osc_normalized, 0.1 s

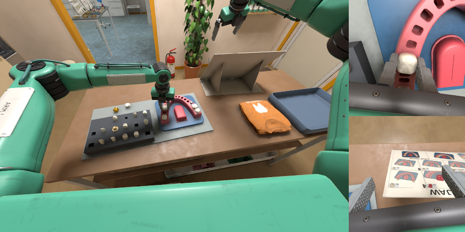R 820 -308 341, 42 -4 -91, 23 -96 15, 110. L 575 21 74, 0 -1 -100, -13 -99 1, 29. Base. Camera 131 -5 550, 62 -4 -78, -6 -100 0

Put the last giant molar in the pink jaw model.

[0.000, 0.000, 0.000, 0.000, 0.000, 0.000, -1.00, 0.000, 0.000, 0.000, 0.000, 0.000, 0.000, 0.20, 0.000, 0.000, 0.000]
